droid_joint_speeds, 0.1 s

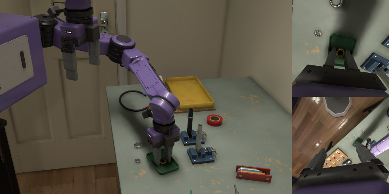R joints 151 15 58 92 116 102 -156, 423 -28 386, 0 0 -100, 0 100 0, 94. L joints 76 26 89 70 52 95 156, 588 137 20, 0 0 -100, 65 76 0, 29. Torso joints 763. Camera 887 -689 730, -35 81 -48, 92 40 0

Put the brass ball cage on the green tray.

[-0.01, -0.01, 0.00, -0.01, 0.00, 0.00, -0.01, 0.00, 0.00, -0.01, 0.00, -0.02, 0.00, 0.00, -0.01, 0.72, 0.000]
